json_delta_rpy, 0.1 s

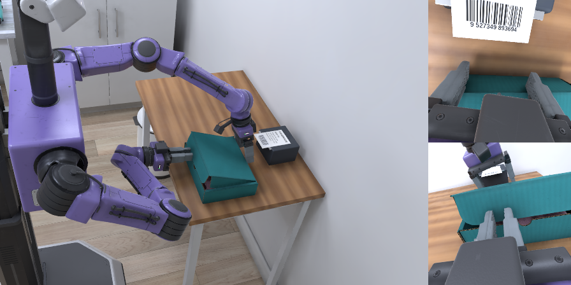R 466 40 80, 100 1 -9, 1 -100 0, 16. L 680 47 50, 20 -20 -96, -3 -98 20, 90. Base. Camera 94 -995 1151, 30 68 -67, 95 -29 13

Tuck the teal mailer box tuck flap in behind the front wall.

{"right": {"position": {"x": 1.2, "y": 0.2, "z": 0.4}, "rotation": {"roll": -0.4, "pitch": 3.4, "yaw": -0.2}}}
